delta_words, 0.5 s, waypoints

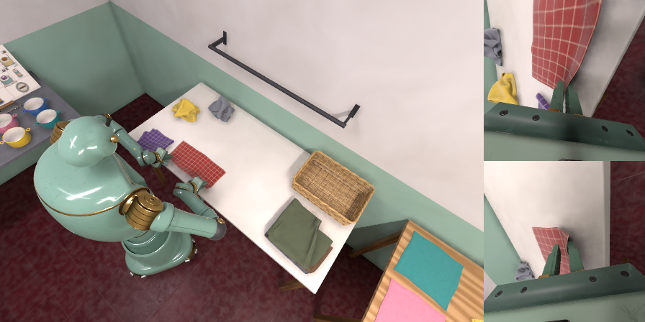R -143 1262 586, 43 74 52, -47 67 -57, 16. L -369 1262 767, 42 75 51, -48 66 -57, 6. Base. Camera 1288, 5 86 51, 100 -6 0

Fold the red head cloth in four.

R left 5 up 6 near 5 tipnear 2 tipleft 2 open 11 L left 4 up 7 near 6 tipnear 2 tipleft 1 open 21 B500500500
